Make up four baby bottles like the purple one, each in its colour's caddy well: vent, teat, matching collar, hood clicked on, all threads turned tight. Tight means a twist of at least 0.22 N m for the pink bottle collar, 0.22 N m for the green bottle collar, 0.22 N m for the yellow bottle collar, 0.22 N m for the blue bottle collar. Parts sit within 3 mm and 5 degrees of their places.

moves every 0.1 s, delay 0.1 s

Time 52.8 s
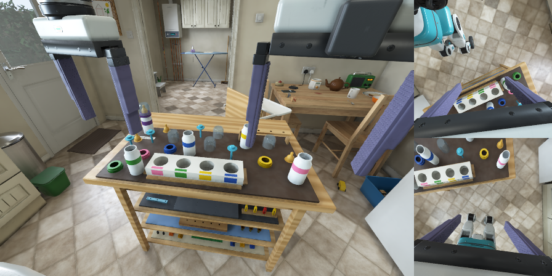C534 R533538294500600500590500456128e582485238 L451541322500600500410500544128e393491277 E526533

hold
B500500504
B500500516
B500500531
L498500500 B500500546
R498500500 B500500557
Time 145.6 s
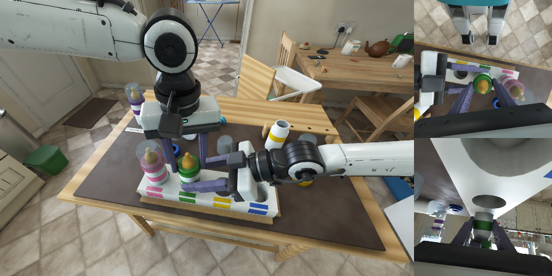C546 R487595304413547515483500401052e615542277 L489583304500600500400500505056e416506290 E500546

L500500500500557500500
L499501500500557500500e498511504
L499500500500557500500
L499500499500557500500
L499501500500557501500e500511504
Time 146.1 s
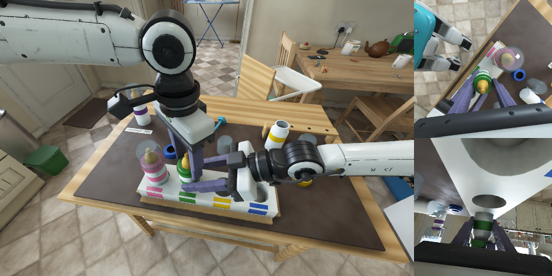C546 R487596304413547515483499401052e615542277 L489583304501600500447500585056e415511292 E500546

L499500500500557501500
L499500500500557501500
L499500500500556500500e500508502
L499500500500556500500
L499500500500557500500
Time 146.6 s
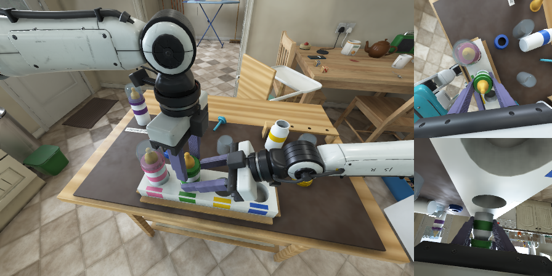C546 R487595304413547515483499401052e615542277 L490583304501600500549500587056e415517294 E500546

L499500500500557501500e500506502
L499500500500557501500
L499500500500557500500
L499501501500555500500
L499500501500547501500e500503501
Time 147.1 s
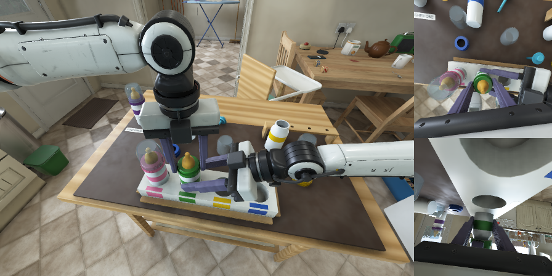C546 R487595304413547515483499402052e615542277 L489583304501600500600499499056e414522295 E500546

R500500498501499500506 L499500499500540501500
L499500499501536500500
R499500498500499500500 L499500500500534500500
R498500498500499500504 L500501500500534500500
L501500500500533500500
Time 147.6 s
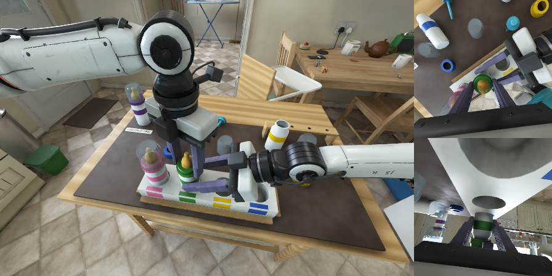C546 R487596305413547516482500402054e616544276 L489583304500600500572500430054e415525296 E500546

L501500499500521500500
hold
hold
hold
hold
hold
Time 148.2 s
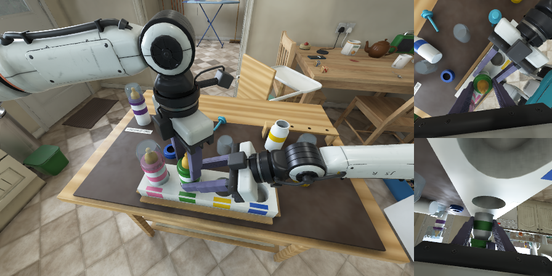C546 R487596304413547516481500402052e616544276 L489583304500600500559500419054e415526296 E500546

R498500499500498500514 L500501500500502500512
hold
hold
hold
hold
